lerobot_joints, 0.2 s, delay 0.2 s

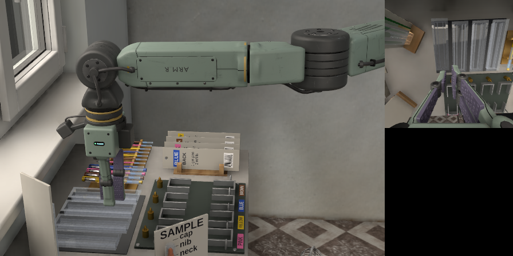R joints -67 92 94 56 85 89 2, 740 423 95, -1 -1 -100, 16 -99 1, 12. Torso joints 576. Base. Camera 314 1298 633, 27 -88 -39, -96 -30 0
{"j1.pos": -67.2, "j2.pos": 92.4, "j3.pos": 93.8, "j4.pos": 55.5, "j5.pos": 85.2, "j6.pos": 89.0, "j7.pos": 2.5, "grip.pos": 10, "t1.pos": 576.0, "forward.pos": 0.0, "left.pos": 0.0, "turn_left.pos": 0.0}

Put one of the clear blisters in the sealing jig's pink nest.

{"j1.pos": -62.3, "j2.pos": 89.7, "j3.pos": 95.1, "j4.pos": 44.4, "j5.pos": 86.5, "j6.pos": 86.4, "j7.pos": 6.3, "grip.pos": 10, "t1.pos": 576.1, "forward.pos": 0.0, "left.pos": 0.0, "turn_left.pos": 0.0}
